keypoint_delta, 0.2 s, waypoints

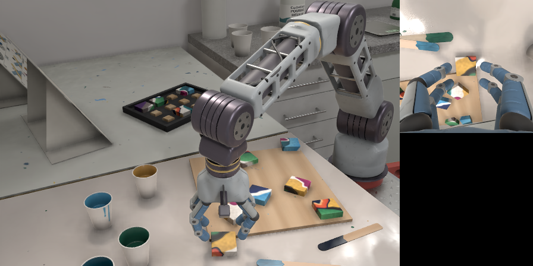R 21 529 610, -1 99 13, -100 -1 0, 52, tips 18 -34 146, 18 34 146, -18 34 147, -18 -34 147. Camera 1484, -2 47 88, 100 5 0

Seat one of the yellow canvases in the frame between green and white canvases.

R500504500504500498495500498t500501500i500500500m500500500r500500500
